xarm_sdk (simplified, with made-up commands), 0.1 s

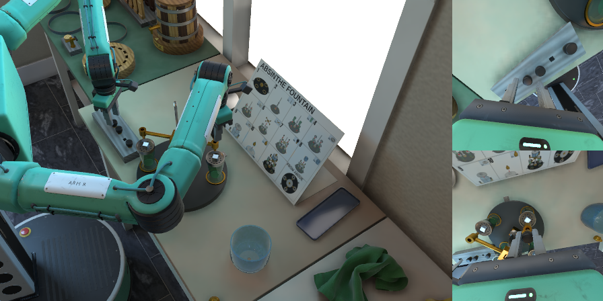R 634 -170 222, 0 -1 -100, 21 -98 1, 22. L 377 138 79, 0 0 -100, -57 -82 0, 40. Base. Camera 361 -1007 1174, 23 61 -76, 94 -33 1
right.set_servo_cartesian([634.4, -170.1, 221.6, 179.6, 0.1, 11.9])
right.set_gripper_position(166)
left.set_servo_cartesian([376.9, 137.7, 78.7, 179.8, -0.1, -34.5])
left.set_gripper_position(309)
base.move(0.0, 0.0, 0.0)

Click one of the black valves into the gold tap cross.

right.set_servo_cartesian([634.8, -169.8, 215.5, 179.7, 0.1, 11.9])
right.set_gripper_position(86)
left.set_servo_cartesian([377.0, 138.0, 63.0, 179.8, -0.1, -34.6])
base.move(0.0, -0.1, 0.0)
